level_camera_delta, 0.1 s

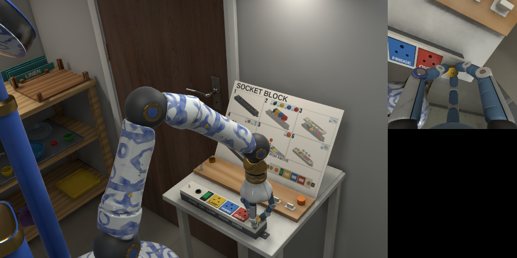R 100 880 908, -1 100 0, 63 0 -77, 18, tips 0 -16 146, 15 6 146, -14 12 146. Base. Camera 934, -5 52 85, 100 10 0

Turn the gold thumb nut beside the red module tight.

R500500499500501500485t500515492i477502490m512478489 B500500500
